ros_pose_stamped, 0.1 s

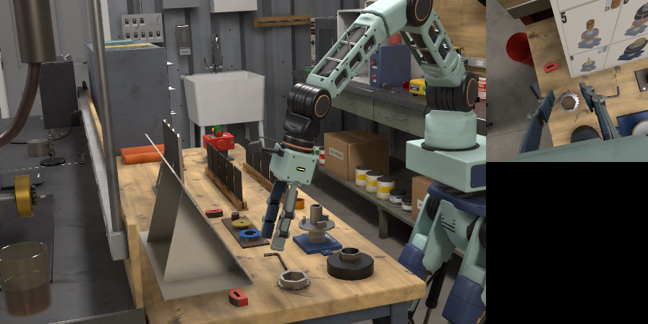R 634 253 955, 30 -2 -95, -4 -100 0, 62. Base. Camera 1053 1403 1419, -29 -93 -24, -95 31 -5
pose: {position: {x: 0.6344, y: 0.2528, z: 0.9546}, orientation: {x: 0.988, y: -0.020, z: 0.154, w: 0.006}}
gripper: {position: 0.0616}
base: {forward: 0.0000, left: 0.0000, turn_left: 0.000}

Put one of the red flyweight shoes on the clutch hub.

pose: {position: {x: 0.6792, y: 0.2784, z: 0.9446}, orientation: {x: 0.983, y: 0.009, z: 0.182, w: -0.003}}
